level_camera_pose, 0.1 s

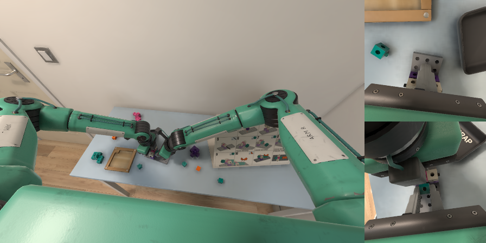R -127 658 327, -56 82 11, 32 9 94, 19. L -178 684 343, 0 100 1, 32 -1 95, 0. Base. Head 6 50. Camera 1486, 0 77 64, 100 0 0
R468664332444582511532509594019 L455671336500600501532499595000 B500500500 E500500

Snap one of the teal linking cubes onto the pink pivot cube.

R469665332444582511532509594000 L456671336500600501532499595000
